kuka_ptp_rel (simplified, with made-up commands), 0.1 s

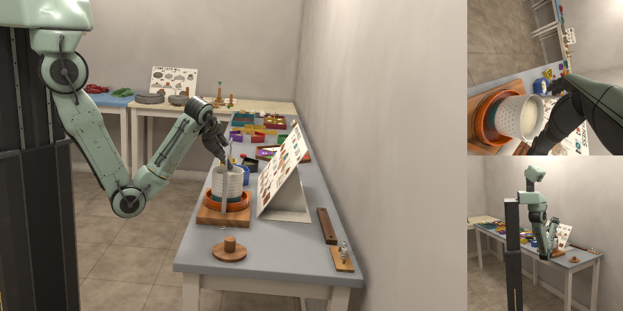R joints -55 17 130 33 -105 -72, 282 473 193, 39 41 -82, -73 69 0, 115, tips 15 -19 145, 29 136 144, 6 138 148, -13 52 67. Torso joints 653. Base. Camera 1039 -694 632, -50 82 -29, 84 54 5

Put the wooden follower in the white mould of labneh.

SET_thumb({thumb_x 1.5, thumb_y 1.0, thumb_z 1.0})
SET_index({index_x -2.6, index_y -3.2, index_z 1.6})
SET_middle({middle_x 0.0, middle_y -29.7, middle_z -5.5})
SET_ring({ring_x 0.0, ring_y -1.1, ring_z 2.5})
